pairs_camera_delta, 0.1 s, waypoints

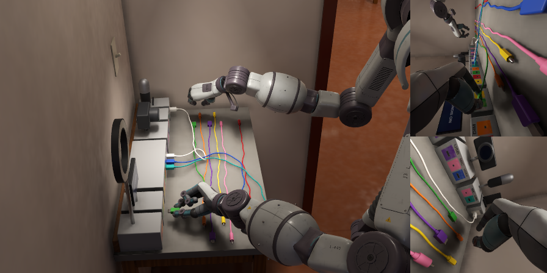R -24 -140 1971, -13 26 96, -99 -8 -11, 7, tips 21 39 153, 24 77 155, 9 54 93. L -80 226 1494, -83 42 36, 3 68 -73, 2, tips 17 -42 153, 24 -75 155, 9 -56 79. Base. Camera 1084, -4 -82 -57

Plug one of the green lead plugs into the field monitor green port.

R: position x=+0 y=+0 z=+0 rotation rx=+0.1 ry=-0.2 rz=-0.6 grip=-1 thumb thumb_x=+0 thumb_y=-1 thumb_z=+0 index index_x=+0 index_y=+0 index_z=+0 middle middle_x=+0 middle_y=+0 middle_z=+0 | L: position x=-7 y=+6 z=+4 rotation rx=-0.1 ry=+0.1 rz=-0.8 grip=-2 thumb thumb_x=+2 thumb_y=-9 thumb_z=-3 index index_x=+1 index_y=+10 index_z=-3 middle middle_x=+0 middle_y=+0 middle_z=-1 | base forward=+0 left=+0 turn_left=+0.0
